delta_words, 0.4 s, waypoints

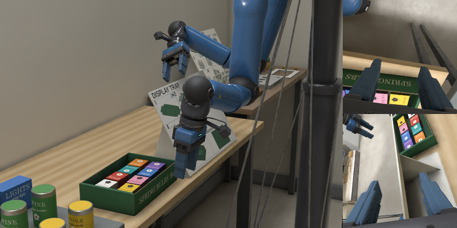R 9 366 1796, -7 59 -81, -78 47 41, 60. L 36 523 1290, -14 99 7, -46 0 -89, 58. Base. Camera 653, 0 27 96, 100 0 0

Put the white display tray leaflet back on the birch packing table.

R left 67 up 40 away 25 tipaway 2 ccw 1 tipright 1 L up 1 tipright 1 B500500500
